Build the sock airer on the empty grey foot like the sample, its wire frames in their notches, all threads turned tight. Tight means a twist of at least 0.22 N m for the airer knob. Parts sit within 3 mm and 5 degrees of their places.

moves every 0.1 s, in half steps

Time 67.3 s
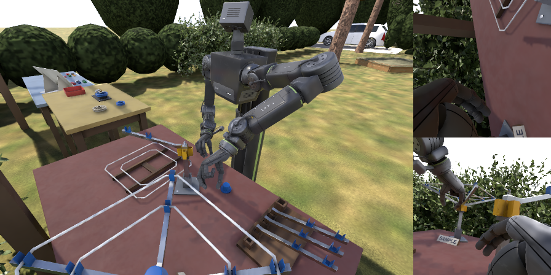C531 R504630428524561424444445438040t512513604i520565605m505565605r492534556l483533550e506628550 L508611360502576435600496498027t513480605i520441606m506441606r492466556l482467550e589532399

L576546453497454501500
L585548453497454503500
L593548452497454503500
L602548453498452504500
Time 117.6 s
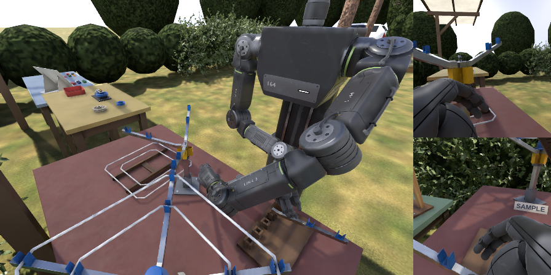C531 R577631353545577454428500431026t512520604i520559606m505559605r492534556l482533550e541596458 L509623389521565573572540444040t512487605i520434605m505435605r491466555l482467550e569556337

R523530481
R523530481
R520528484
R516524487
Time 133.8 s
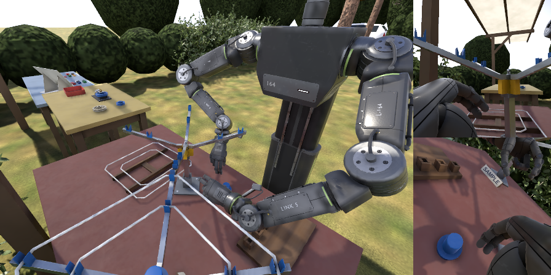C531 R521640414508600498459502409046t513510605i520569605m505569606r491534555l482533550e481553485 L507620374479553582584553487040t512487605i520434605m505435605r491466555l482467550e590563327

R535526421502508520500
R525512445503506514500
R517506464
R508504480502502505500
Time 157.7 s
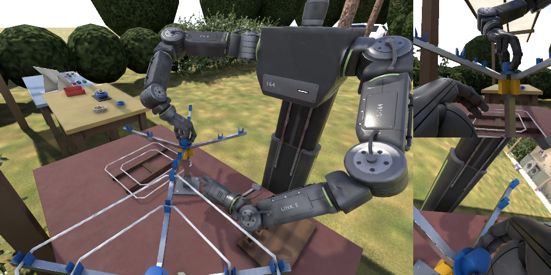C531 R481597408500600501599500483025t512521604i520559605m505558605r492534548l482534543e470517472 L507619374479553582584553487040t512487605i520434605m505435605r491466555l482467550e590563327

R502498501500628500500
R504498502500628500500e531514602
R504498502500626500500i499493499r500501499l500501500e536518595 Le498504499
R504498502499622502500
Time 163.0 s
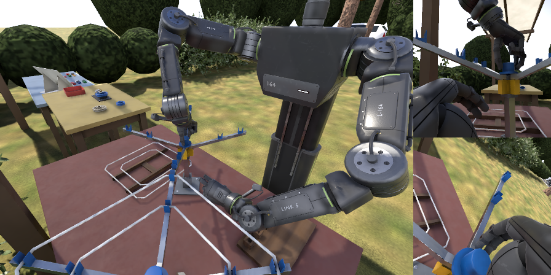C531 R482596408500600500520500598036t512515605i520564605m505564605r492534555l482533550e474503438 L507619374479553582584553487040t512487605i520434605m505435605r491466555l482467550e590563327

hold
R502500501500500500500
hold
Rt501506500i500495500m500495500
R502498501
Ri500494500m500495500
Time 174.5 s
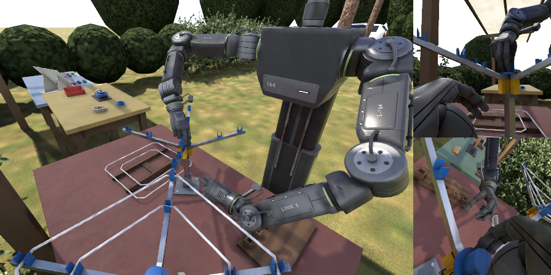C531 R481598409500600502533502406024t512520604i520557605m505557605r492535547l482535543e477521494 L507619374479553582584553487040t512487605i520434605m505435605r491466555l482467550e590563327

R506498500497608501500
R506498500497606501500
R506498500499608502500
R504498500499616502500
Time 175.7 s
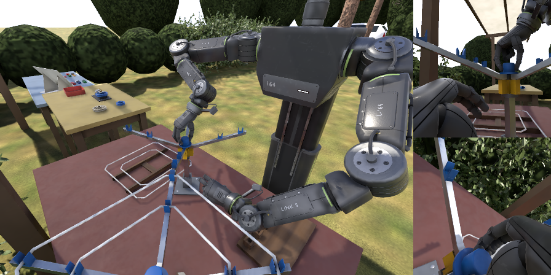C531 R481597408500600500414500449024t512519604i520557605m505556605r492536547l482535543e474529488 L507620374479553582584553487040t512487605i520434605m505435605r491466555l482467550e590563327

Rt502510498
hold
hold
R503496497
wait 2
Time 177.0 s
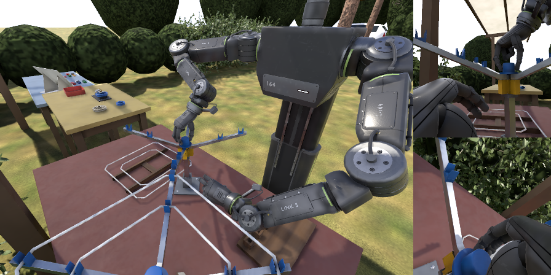C531 R481597408500600500414500449028t512517605i520558606m505558606r492536547l482535543e474529487 L507619374479553582584553487040t512487605i520434605m505435605r491466555l482467550e590563327

R503498499500444500500t500498500i500502500m500502500
R502498501500410500500t500495500i500506500m500506500r500500501l500500501
R503500503500388500500t500497500i500505500r500498503l500499503
R503500503498382499500t500499500r500498505l501497504
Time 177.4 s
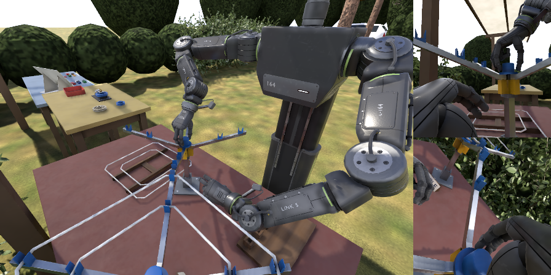C531 R482597408500600502452502412037t512514605i520564606m505564606r492535549l482535544e478526496 L507619374479553582584553487040t512487605i520434605m505435605r491466555l482467550e590563327

R501498503496384498500r500499503l500499503e510474524
R500496500496390498500r500500502
R499496497496394498500r500500502l500500501
R499496497498394499500l500500502e483494467
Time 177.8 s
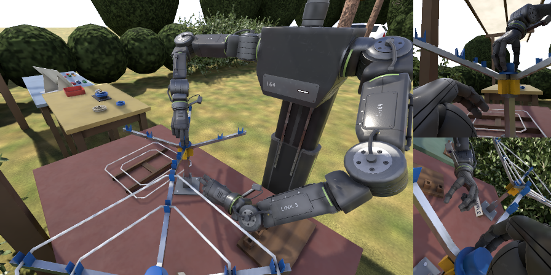C531 R481597409501600501515501401037t512514605i520564606m505564606r492534552l482533547e479522498 L507619374479553582584553487040t512487605i520434605m505435605r491466555l482467550e590563327

R501496498498386499500
R503496497498376499500r500500502
R506496496497370497500l500500501
R506496496497368497500
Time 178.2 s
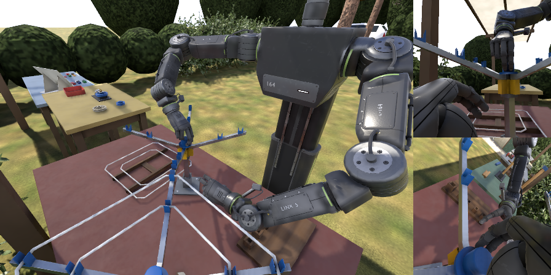C531 R481597408500600501576500435037t512514605i520564606m505564606r492534554l481533549e474523489 L507619374479553582584553487040t512487605i520434605m505435605r491466555l482467550e590563327

R507496499499368497500r500500501l501499502e469504396
R506498500498368499500e473496387
R504498500500368500500e478474376
R504500500500368500500e485454368 Le497500501
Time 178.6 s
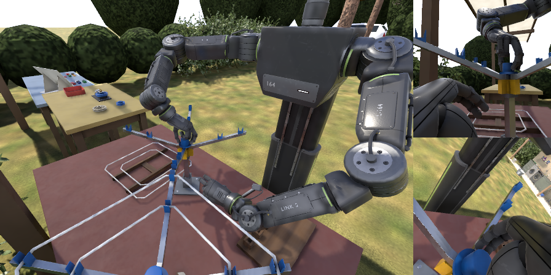C531 R481597408501600499600499507037t512514605i520564606m505564606r492534555l482533550e470523472 L507620374479553582584553487040t512487605i520434605m505435605r491466555l482467550e590563327

R503498499501368503500e497436362
R502498501501370503500e509424363
R501496503501370503500e521420370
R500496504501372503500e529430384
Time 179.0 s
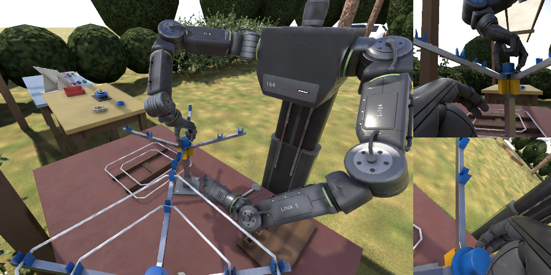C531 R482597408501600499567500574037t512514605i520564606m505564606r492534555l482533550e470511450 L507620374479553582584553488040t512487605i520434605m505435605r491466555l482467550e590563327

R500496504501384503500e528446412
R498498504501404503500
R499498502501440503500
hold
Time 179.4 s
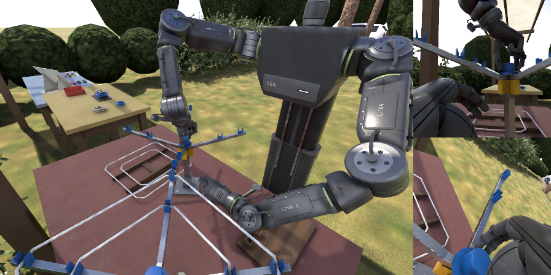C531 R481597408501600500521500598037t512514605i520564606m505564606r492534555l482533550e473504438 L507619374479553582584553488040t512487605i520434605m505435605r491466555l482467550e590563327

R501500503
R501500503
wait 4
R501500503
hold
hold
hold
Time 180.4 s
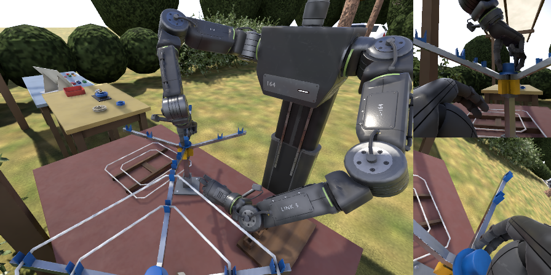C531 R481597408500600500520500598037t512514605i520564606m505564606r492534555l482533550e474504438 L507619374479553582584553487040t512487605i520434605m505435605r491466555l482467550e590563327

Rt500504500i500495500m500495500
Rt500506500i500494500m500494500
Ri500494500m500494500
Rt500506500i500493500m500494500
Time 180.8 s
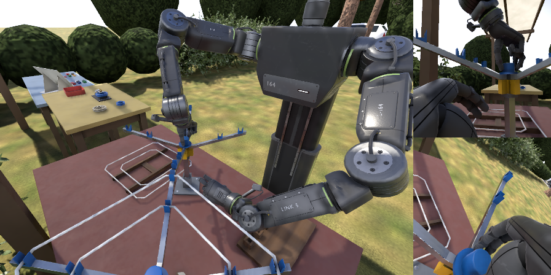C531 R481597408500600500520500598028t513518605i520559606m505559606r492534555l482533550e474504438 L507619374479553582584553487040t512487605i520434605m505435605r491466555l482467550e590563327

Rt500501499i500493499m500493499
Rt500504499i500497499m500497499
Rt501511498i499496499m500496498r500500499l500500499
Rt502518495i499495498m500495497r500500497l500500498
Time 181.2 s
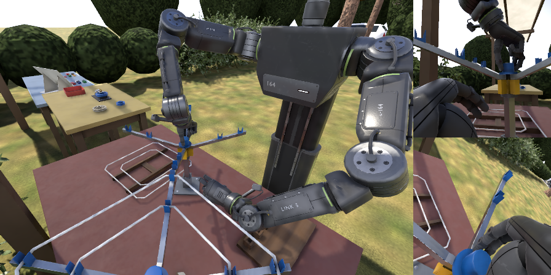C531 R481597408500600500520500598026t512519605i520557606m505557606r492534555l482533550e474504438 L507619374479553582584553487040t512487605i520434605m505435605r491466555l482467550e590563327

R502498501500506500500t502519495i499494498m500494497l501500498
R502498501500530500500i499492498m500492497l501500498e498504506
R502496501500560500500t501516496i499491498r500500498l501500498
R504496502500592500500r500500498e488514534
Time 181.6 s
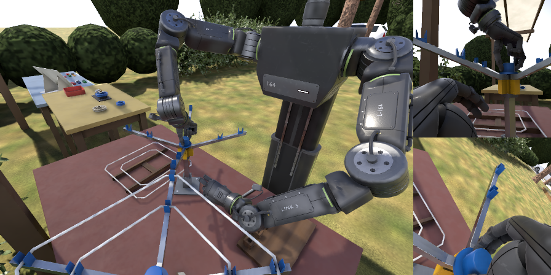C531 R481597408500600500540499592024t512520604i521557605m505558605r492534552l483533547e473505439 L507620374479553582584553488040t512487605i520434605m505435605r491466555l482467550e590563327

R503496503500614500500r500500498l500500498
R501498503500626500500
R501498503500630500500t503516496i498492498r500500498l500500498e479538602
R504498502500630500500e483552619
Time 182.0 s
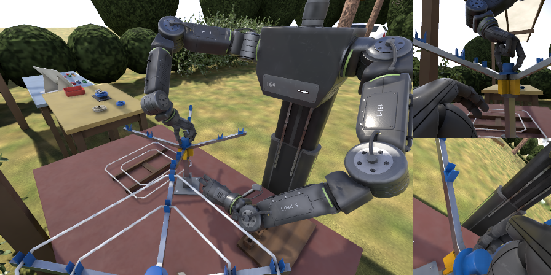C531 R481597408500600500591499542024t511520604i520557605m505557605r492534550l483533545e470508451 L507619374479553582584553487040t512487605i520434605m505435605r491466555l482467550e590563327

R504498502500630500500e492564640
R502498501500630500500t504516496r499501498l500501499e503564640
R501496503500632500500
R501496503500632500500
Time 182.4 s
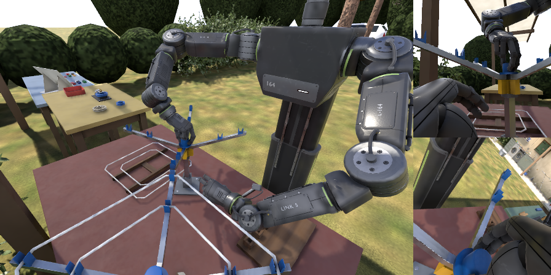C531 R481598408501600501594500466024t512520604i520557605m505557605r491535548l482534544e470518474 L507619374479553582584553487040t512487605i520434605m505435605r491466555l482467550e590563327

R502498501499632502500e529516612
R502498501499630502500r500501499l500501499
R504498502499628502500e536516591 Le497502501
R504498502497620501500
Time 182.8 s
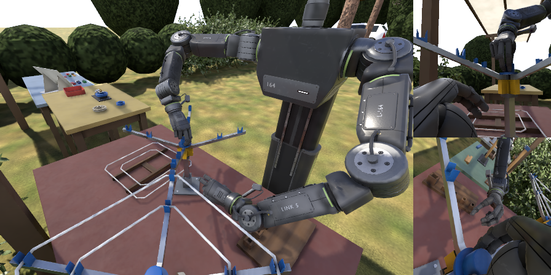C531 R481598409501600502544501410024t512520604i520557605m505557605r491535547l482535543e476520492 L507619374479553582584553487040t512487605i520434605m505435605r491466555l482467550e590563326

R504498500497612501500
R504498500497606501500
R504498500499606502500
R504498500499610502500
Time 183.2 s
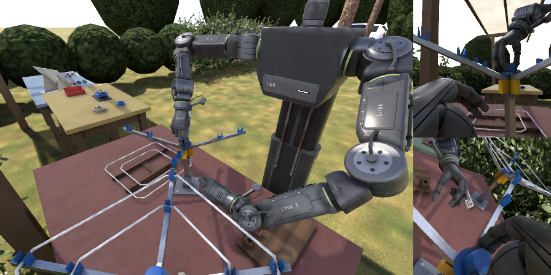C531 R481598409502600501482502402024t511520604i520557605m505557605r492536547l482535543e479522499 L507620374479553582584553487040t512487605i520434605m505435605r491466555l482467550e590563327

R503498499498620504500
R503496497498622504500
R502496496498612504500t505516496r500501500
R503496499498590504500
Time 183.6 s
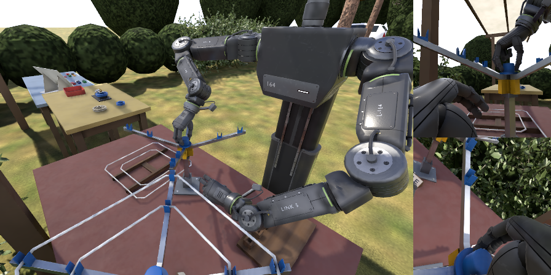C531 R481598408502600500424501435024t510520604i520557605m505557605r492536547l482535543e477527493 L507620374479553582584553487040t512487605i520434605m505435605r491466555l482467550e590563327

R503496499498556504500
Rt507516496
hold
Rt509517496i498492498
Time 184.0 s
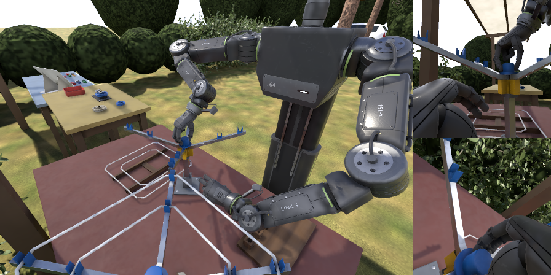C531 R481598408500600499414500449024t510521604i520556605m505558606r492536547l482535543e474529488 L507619374479553582584553487040t512487605i520434605m505435605r491466555l482467550e590563327

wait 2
Rt506510498i499495499m500494498
Rt501502500i500499500m500499500
Rt500499500i500501500m500501500
Rt500499500i500502500m500502500
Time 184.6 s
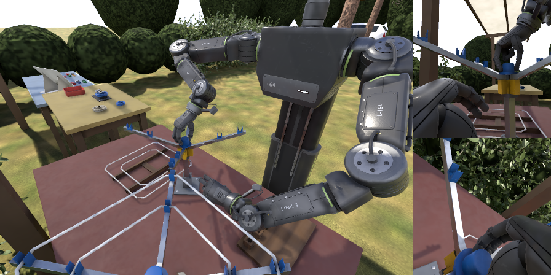C531 R481597408500600499414500448026t509519605i521557606m506559606r492536547l482535543e474529488 L507619374479553582584553487040t512487605i520434605m505435605r491466555l482467550e590563327

Rt501498500i500502500m500502500
Rt501498500i500502500m500502500
Rt501495500i499506500m500505500r500499502l500500501
Rt502496500r500498503l500499503
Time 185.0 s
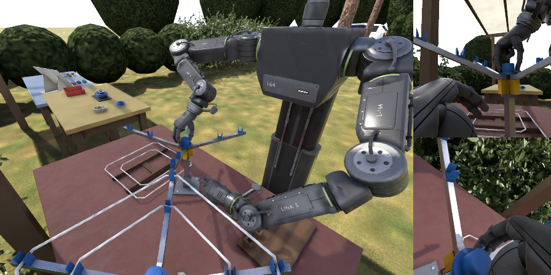C531 R481597408500600499414500449034t510516605i521562606m506563606r492536548l482535543e474529488 L507619374479553582584553487040t512487605i520434605m505435605r491466555l482467550e590563327

Rt502498500i499504500r500498506l501498503
Rl501499504
Rm500500499l500500503
Rt501500500r500500502l500500503
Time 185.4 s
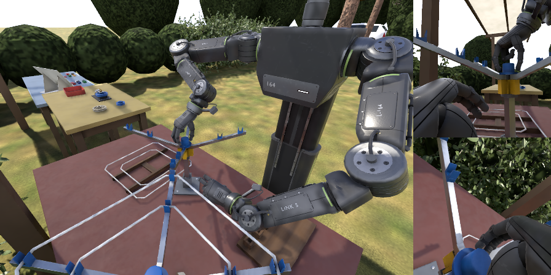C531 R481597408500600499414500449037t512514605i520565606m506565605r492534553l482533548e474529488 L507619374479553582584553487040t512487605i520434605m505435605r491466555l482467550e590563327

R504500502500490500500r500500502
R502500501500464500500
R502500501500434500500l500500501
R502498501500402500500r500500501
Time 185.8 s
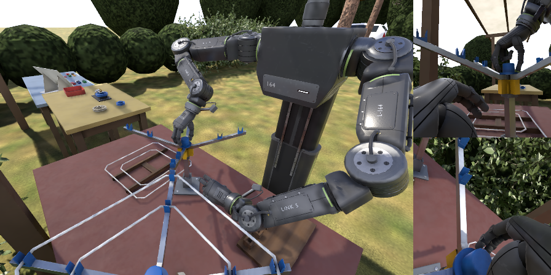C531 R481598408501600500429500430037t512514605i520565606m506565605r492534555l482533550e476528492 L507619374479553582584553487040t512487605i520434605m505435605r491466555l482467550e590563327

R503500503500386500500e525472554
R503498503500382500500
R502498501498386499500
R501496498496390498500
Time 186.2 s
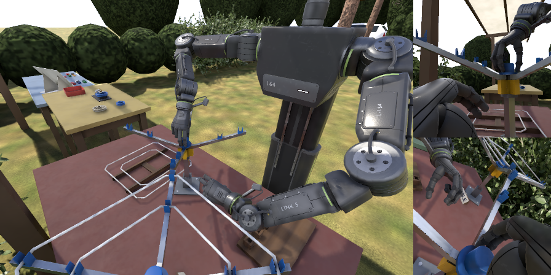C531 R482598409501600502489502401037t513514605i520565606m506565605r492534556l482533550e480523499 L507619374479553582584553487040t512487605i520434605m505435605r491466555l482467550e590563327

R499496497496394498500
R499496497498392499500
R502496496498384499500
R504494495496374498500
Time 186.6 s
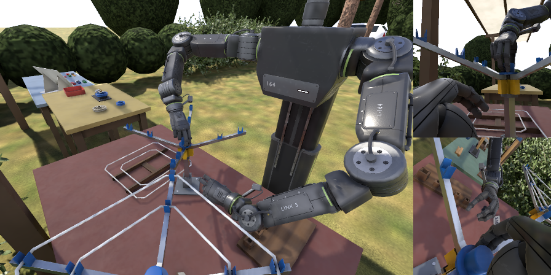C531 R481598409500600502551502414037t513514605i520565606m506565605r492534556l482533550e477522494 L507619374479553582584553487040t512487605i520434605m505435605r491466555l482467550e590563327

R506494496497370497500
R505496498497368497500
R505498498498368499500e471508393
R504498500500368500500e475496383
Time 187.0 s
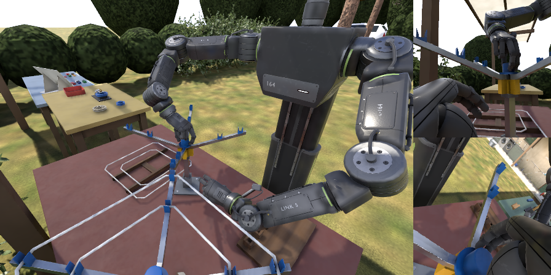C531 R481598408501600499597499474037t513514605i520565606m506565605r492534556l482533550e471524480 L507619374479553582584553487040t512487605i520434605m505435605r491466555l482467550e590563327

R504498500500368500500e480472375
R504498500502368501500e489454370 Le497498503
R504498500501368503500e500430364
R502498501501370503500e513420365
